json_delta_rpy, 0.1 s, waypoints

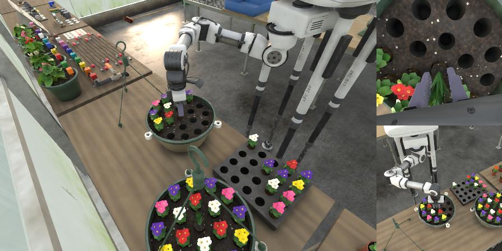R 729 51 1001, -1 0 -100, 26 97 0, 29. Base. Camera 910 635 1557, -23 -64 -73, -92 39 -5

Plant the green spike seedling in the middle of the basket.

{"arm": {"position": {"x": -0.5, "y": 0.4, "z": -2.6}, "rotation": {"roll": -0.5, "pitch": 0.1, "yaw": 0.2}, "grip": 0.36}, "base": {"forward": -0.5, "left": -0.1, "turn_left": 0.0}}
